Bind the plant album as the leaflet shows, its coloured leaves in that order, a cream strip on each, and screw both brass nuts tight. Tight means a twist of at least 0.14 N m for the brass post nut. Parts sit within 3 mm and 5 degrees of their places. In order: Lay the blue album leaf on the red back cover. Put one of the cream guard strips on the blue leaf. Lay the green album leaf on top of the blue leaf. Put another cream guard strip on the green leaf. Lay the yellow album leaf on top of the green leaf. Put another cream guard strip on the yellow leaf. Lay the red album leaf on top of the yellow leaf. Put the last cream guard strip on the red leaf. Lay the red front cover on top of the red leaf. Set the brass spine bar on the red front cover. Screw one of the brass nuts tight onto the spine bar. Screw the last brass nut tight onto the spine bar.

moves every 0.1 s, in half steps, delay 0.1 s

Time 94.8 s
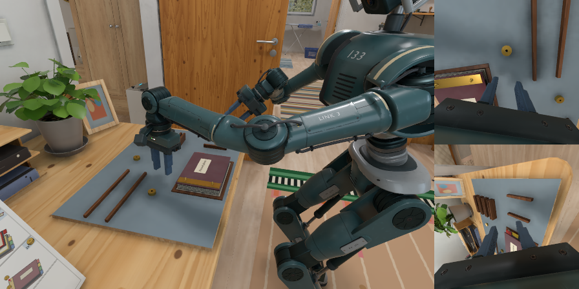C529 R519593464429571497571571502040e578586530 L467609405499600500417500556036e531561366

B510499493
B524498482
L497504500500500497500 B539497471
L497504500 B548496465
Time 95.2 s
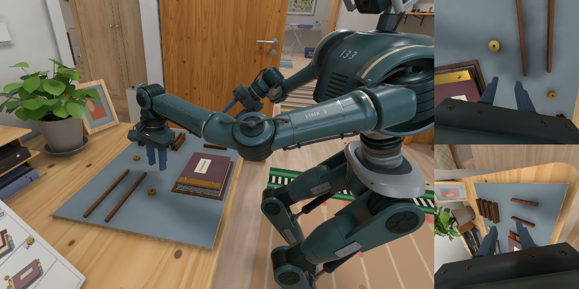C529 R514592469429570500570571500040e576586532 L460609412499600500419499559036e525561369

B549496464
B542497468
B529498477
B512499490
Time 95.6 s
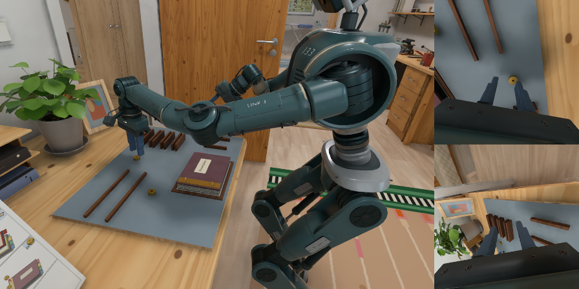C529 R498593484430571507570571492040e567586541 L439609433501600500426501567036e499561385

hold
hold
hold
hold
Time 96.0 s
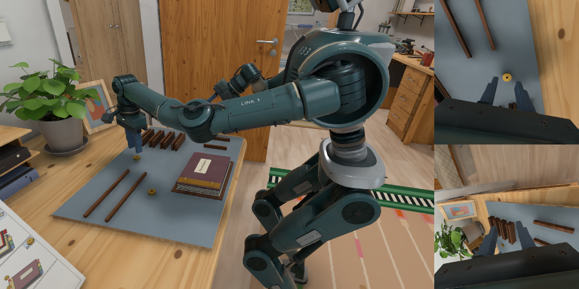C529 R498592485430571508570571492040e566586542 L438609434500600500426500567036e496561387

hold
hold
L500506500
L499512502
L499522502
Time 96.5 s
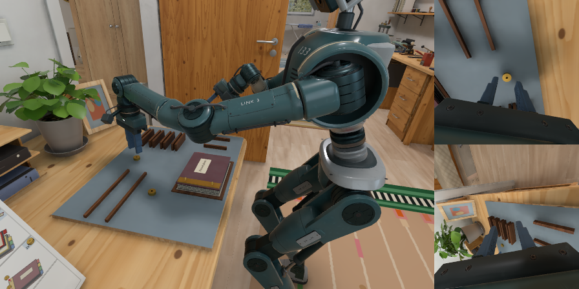C529 R498593485430571508570571492040e566586542 L438610434500600500426500567036e496561387

L500528503
L500528503
L500524500
L500518500
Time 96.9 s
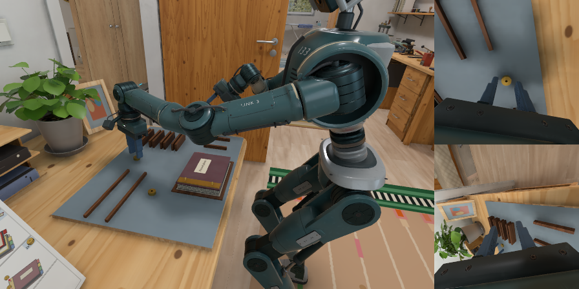C529 R498593485430571508570571492040e566586542 L438615435500600500426500567036e497563388

L500510500
L500504500
hold
L500500500500500500464
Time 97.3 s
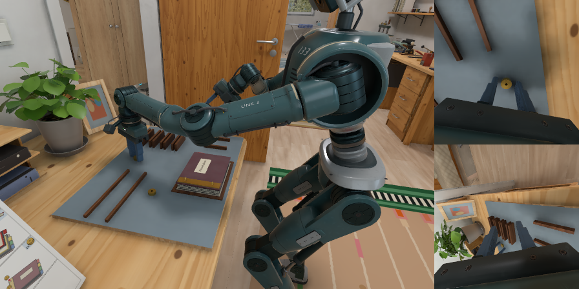C529 R498593485430571508570571492040e566586542 L438618435500600500426500567036e497564389

hold
hold
hold
hold
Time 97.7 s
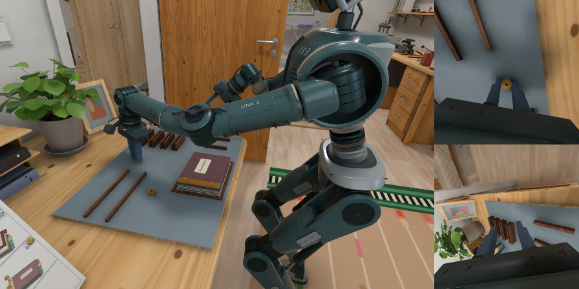C529 R498593485430571508570571492040e566586542 L438618435500600500426500567021e497564389

hold
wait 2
L500494500
L500486500500498500500
L505472496500490500500
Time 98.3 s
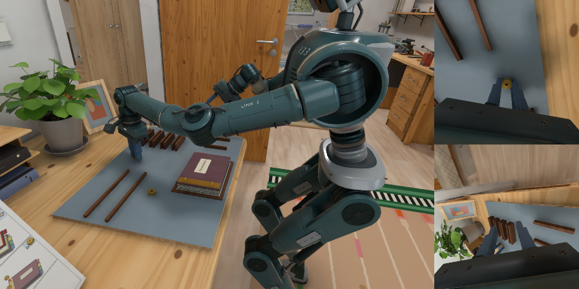C529 R498593485430571508570571492040e566586542 L438617435500600500426500567020e497564389

L510460493500484500500
L515454486500476500500
L522452483500468500500
L534458473500466500500
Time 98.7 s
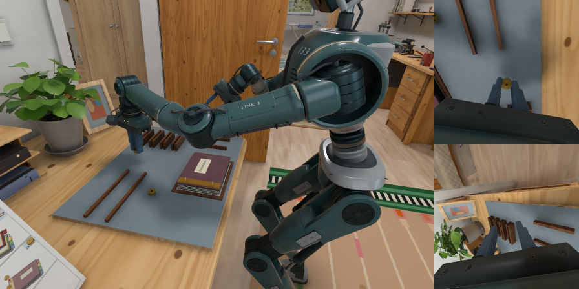C529 R498593485430571508570571492040e566586542 L441608433500600500417500555020e496563384

L546468464500466500500
L561482453501464498500e512508415
L572494443501464498500e514492397
L580500437500466497500e520482394
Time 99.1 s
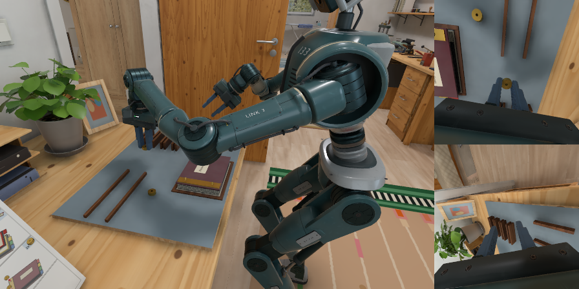C529 R498593486430571508570571492040e566586542 L452602424498600500405498531020e498565370

L583500436501466496500e526484401
L581498438501464496500e536496412
L580500439500464497500e541502421
L576500441500466497500
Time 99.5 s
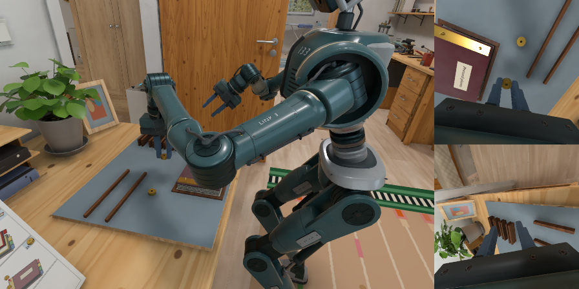C529 R498592485430571508570571492040e566586542 L470601410499600500400499504020e504563348

L571500445500470497500
L552500458501478498500
L533500474501486498500
L515500489
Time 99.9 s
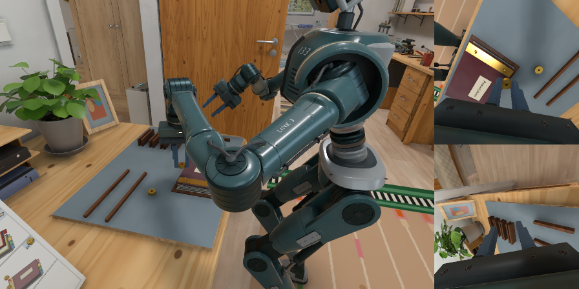C529 R498593485430571508570571492040e566586542 L483601399499600500401499484020e513562333

L505500496498498499500
hold
hold
L500504500
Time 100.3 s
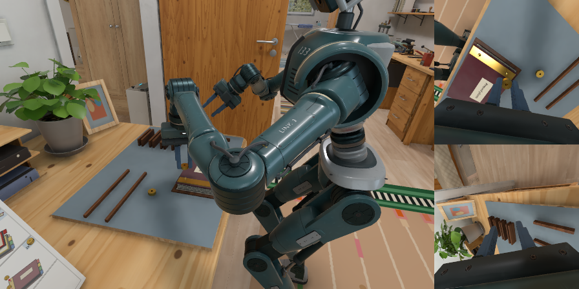C529 R498593485430571508570571492040e566586542 L484601398500600499402500482020e514562332

L501510498
L501518496
L501522496
L501522496
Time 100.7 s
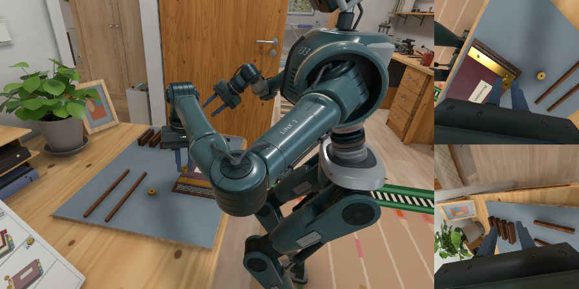C529 R498593485430571508570571492040e566586542 L484604398500600499402500482020e515562331

L501520496
L500516497
L500512500
L500510500
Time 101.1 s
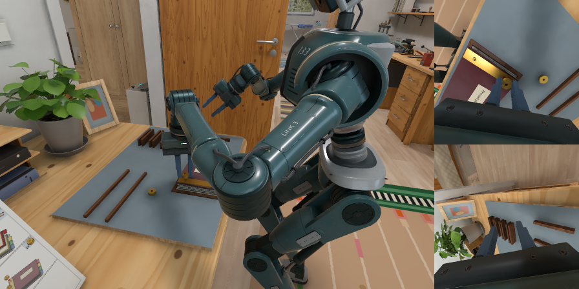C529 R498593485430571508570571492040e566586542 L484608397500600500402500482020e516564330

L500510500
L500506500
L500504500
hold
